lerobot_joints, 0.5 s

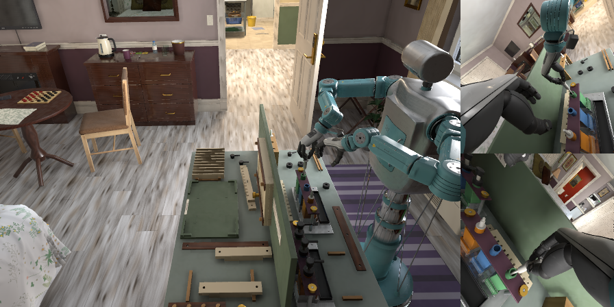R joints 86 22 -92 107 45 -78 74, 479 -16 241, 2 -3 -100, 97 26 1, 4, tips 15 34 125, 21 54 126, 4 53 126. L joints 93 64 -86 124 81 -45 15, 440 152 339, 13 -16 -98, -63 75 -21, 49, tips 15 -15 124, 21 -79 125, 4 -79 125. Torso joints 421. Base. Camera 819 1215 1050, 1 -84 -54, -100 0 -2
{"right_j1.pos": 85.5, "right_j2.pos": 22.0, "right_j3.pos": -91.7, "right_j4.pos": 107.1, "right_j5.pos": 45.3, "right_j6.pos": -77.7, "right_j7.pos": 74.4, "right_grip.pos": 4, "right_thumb_x.pos": 15.3, "right_thumb_y.pos": 34.5, "right_thumb_z.pos": 124.8, "right_index_x.pos": 21.1, "right_index_y.pos": 54.1, "right_index_z.pos": 125.5, "right_middle_x.pos": 3.6, "right_middle_y.pos": 53.0, "right_middle_z.pos": 125.5, "left_j1.pos": 93.0, "left_j2.pos": 63.9, "left_j3.pos": -86.1, "left_j4.pos": 124.2, "left_j5.pos": 81.1, "left_j6.pos": -45.1, "left_j7.pos": 14.9, "left_grip.pos": 51, "left_thumb_x.pos": 14.9, "left_thumb_y.pos": -14.7, "left_thumb_z.pos": 124.2, "left_index_x.pos": 20.9, "left_index_y.pos": -79.2, "left_index_z.pos": 125.2, "left_middle_x.pos": 3.9, "left_middle_y.pos": -79.0, "left_middle_z.pos": 125.5, "t1.pos": 421.0, "forward.pos": 0.0, "left.pos": 0.0, "turn_left.pos": 0.0}

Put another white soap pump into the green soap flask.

{"right_j1.pos": 81.6, "right_j2.pos": 21.4, "right_j3.pos": -96.0, "right_j4.pos": 104.7, "right_j5.pos": 39.5, "right_j6.pos": -73.4, "right_j7.pos": 76.8, "right_grip.pos": 0, "right_thumb_x.pos": 15.4, "right_thumb_y.pos": 39.8, "right_thumb_z.pos": 123.1, "right_index_x.pos": 20.4, "right_index_y.pos": 51.6, "right_index_z.pos": 124.7, "right_middle_x.pos": 4.0, "right_middle_y.pos": 51.5, "right_middle_z.pos": 124.8, "left_j1.pos": 93.3, "left_j2.pos": 63.9, "left_j3.pos": -85.9, "left_j4.pos": 124.2, "left_j5.pos": 81.4, "left_j6.pos": -45.3, "left_j7.pos": 14.8, "left_grip.pos": 51, "left_thumb_x.pos": 15.0, "left_thumb_y.pos": -14.6, "left_thumb_z.pos": 124.2, "left_index_x.pos": 20.9, "left_index_y.pos": -79.0, "left_index_z.pos": 125.2, "left_middle_x.pos": 3.9, "left_middle_y.pos": -78.9, "left_middle_z.pos": 125.5, "t1.pos": 418.8, "forward.pos": 0.0, "left.pos": 0.0, "turn_left.pos": 0.0}
